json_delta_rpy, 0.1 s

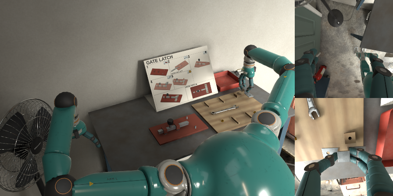R 490 -598 68, -2 0 -100, 97 -24 -1, 22, tips 0 -20 144, 12 19 146, -12 19 146. L 399 422 207, 0 0 -100, 0 -100 0, 126, tips 0 75 145, 12 -74 147, -12 -74 147. Base. Camera -406 544 942, 73 -40 -55, -51 -86 -7

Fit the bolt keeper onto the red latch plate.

{"right": {"position": {"x": 0.5, "y": 8.8, "z": 5.7}, "grip": 0.06}}
